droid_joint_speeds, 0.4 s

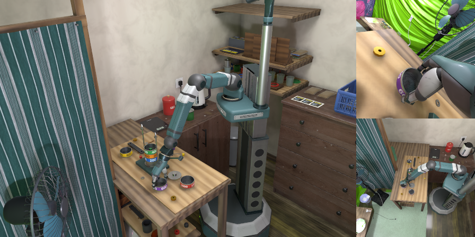R joints -35 68 81 -5 0, 595 387 40, 0 0 -100, 82 57 0, 49, tips 16 3 125, 15 90 126, 6 43 70. Torso joints 792. Base. Camera 659 1692 1116, -13 -88 -46, -98 17 -5

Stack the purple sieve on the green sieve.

[0.04, -0.24, 0.12, 0.12, 0.00, 0.64, 0.000, 0.000, 0.000, 0.000, 0.000, 0.000, 0.000, 0.000, -0.008, 0.000, 0.000, 0.000, 0.000]
